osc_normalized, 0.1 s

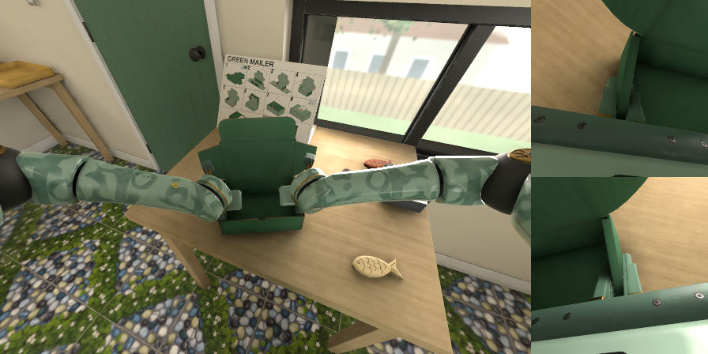R 563 -89 32, 58 3 -81, 7 -100 2, 10. L 545 121 25, 57 4 -82, 7 -100 0, 9. Base. Head 0 46. Camera 184 0 505, 70 0 -72, 0 -100 0

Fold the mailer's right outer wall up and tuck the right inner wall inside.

[0.002, -0.001, -0.020, -0.007, -0.005, 0.001, 0.84, 0.000, 0.000, 0.000, 0.000, 0.000, 0.000, 1.00, 0.000, 0.000, 0.000, 0.000, 0.000]
